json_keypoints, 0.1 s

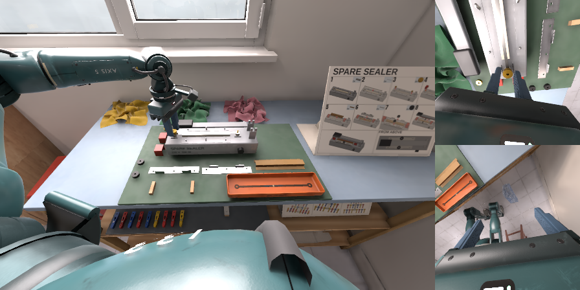R 337 -341 305, 0 1 -100, 0 -100 -1, 110. L 456 299 98, 0 1 -100, -100 2 0, 27. Base. Head 18 45. Camera 107 25 438, 67 22 -71, 31 -95 0
{"right": {"points": [336.6, -341.6, 425.3, 336.6, -275.9, 305.7, 336.6, -405.8, 304.9]}, "left": {"points": [455.4, 297.1, 217.7, 432.2, 299.1, 97.7, 479.2, 298.0, 97.8]}, "base": [0.0, 0.0, 0.000], "head": [0.313, 0.784]}

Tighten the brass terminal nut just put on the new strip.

{"right": {"points": [336.9, -341.8, 425.2, 336.8, -276.0, 305.6, 336.8, -406.0, 304.8]}, "left": {"points": [454.5, 297.5, 217.4, 434.3, 288.5, 97.2, 476.8, 308.5, 97.7]}, "base": [-0.1, 0.1, 0.000], "head": [0.312, 0.783]}
